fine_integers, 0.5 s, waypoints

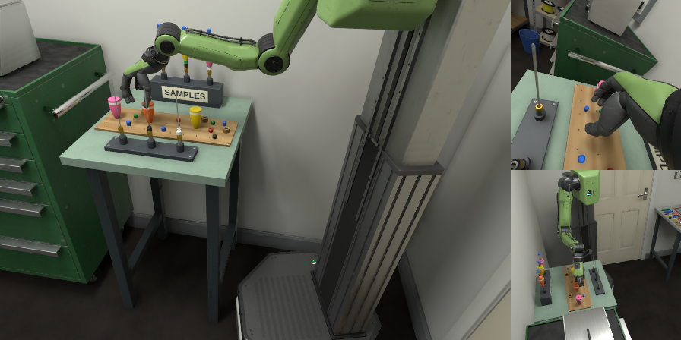R 559 -300 94, 8 11 -99, 82 -58 0, 45, tips 14 17 124, 24 77 125, 6 77 125, -10 40 66. Base. Camera 360 676 548, -14 -80 -59, -99 13 7
55895,-30013,9362,-27295,-14101,-1848,4495,1450,1674,12412,2380,7687,12549,610,7651,12480,-1003,4040,6569,0,0,0

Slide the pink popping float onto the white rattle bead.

63870,-37622,10247,-27969,-13558,-936,4511,1460,1656,12413,2377,7693,12546,606,7584,12477,-1005,4025,6523,-1,0,-1
